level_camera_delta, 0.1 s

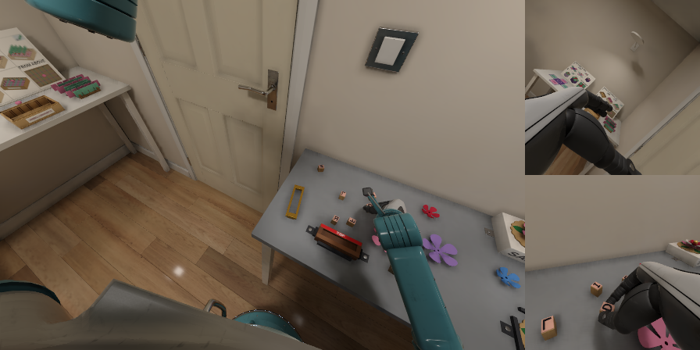R 337 523 304, -15 83 54, 96 0 27, 3, tips 15 35 124, 16 61 125, 6 44 69. L -253 19 390, -9 10 99, 100 0 9, 96, tips 15 12 123, 21 -106 124, 4 -106 125. Base. Camera 561, 0 77 64, 100 0 0

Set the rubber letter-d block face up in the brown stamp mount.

R491481495500476500497t501510497i502491497m500500498 L500500500 B500500500
